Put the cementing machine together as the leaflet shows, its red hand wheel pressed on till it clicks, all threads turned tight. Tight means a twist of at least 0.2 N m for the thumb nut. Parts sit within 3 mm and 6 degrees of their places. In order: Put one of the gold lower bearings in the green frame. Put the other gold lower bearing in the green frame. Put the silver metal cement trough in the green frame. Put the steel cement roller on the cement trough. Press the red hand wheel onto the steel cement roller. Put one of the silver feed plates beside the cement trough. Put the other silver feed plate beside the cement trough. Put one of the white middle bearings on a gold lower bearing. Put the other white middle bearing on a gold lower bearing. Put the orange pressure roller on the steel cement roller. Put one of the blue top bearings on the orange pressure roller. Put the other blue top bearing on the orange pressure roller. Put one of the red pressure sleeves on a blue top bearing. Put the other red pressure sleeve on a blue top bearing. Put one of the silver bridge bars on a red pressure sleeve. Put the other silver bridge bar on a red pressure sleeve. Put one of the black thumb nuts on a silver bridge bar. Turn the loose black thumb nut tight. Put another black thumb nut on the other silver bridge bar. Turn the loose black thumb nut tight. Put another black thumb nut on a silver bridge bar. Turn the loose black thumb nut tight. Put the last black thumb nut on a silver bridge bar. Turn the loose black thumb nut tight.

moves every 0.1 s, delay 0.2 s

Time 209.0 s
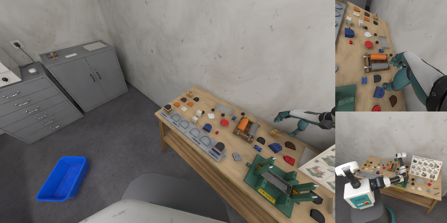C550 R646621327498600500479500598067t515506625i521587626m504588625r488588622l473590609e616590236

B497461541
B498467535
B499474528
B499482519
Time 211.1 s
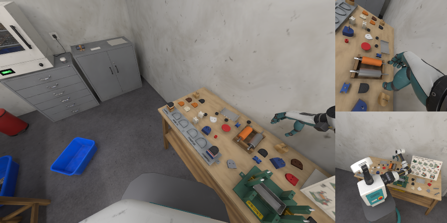C550 R644628328499600500468500595060t515509625i521584626m504583625r488585622l473585609e612595240

R490534503500483500500t500504500
R492526502501487499500t500509499i500495499m500497499
R494518501501491499500t500501500i500499500m499500500
R496509499500495499500m500501500
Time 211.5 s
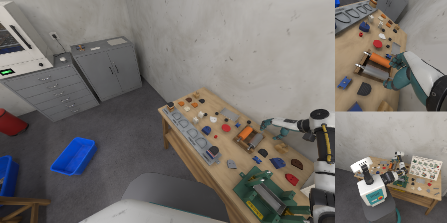C550 R640643329499600500446500584051t515513625i521580626m504579625r488581622l473582609e607600248

R498502499m500501500
R499499499
R499498499500500500500
R498498500
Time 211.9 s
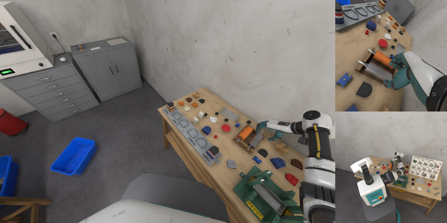C550 R639647329500600500441500580050t515514625i521579626m504579625r488581622l473582609e606600250

hold
hold
hold
hold
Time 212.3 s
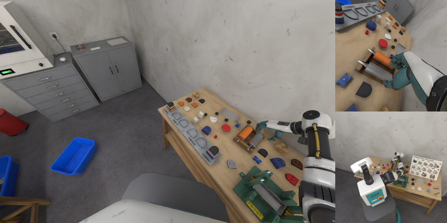C550 R639647330500600500441500580050t515514625i521579626m504579625r488581622l473582609e606600250

hold
hold
R498497498
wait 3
R493512497500499500500
R487526496500498499500
R487533496
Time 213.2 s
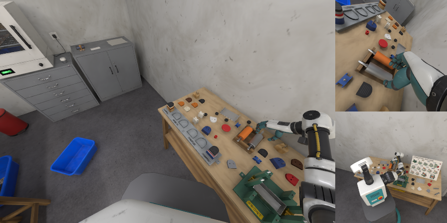C550 R639647329500600500441500580050t515514625i521579626m504579625r488581622l473582609e606601250

R493527498
R498520498
R498514499
R499507499
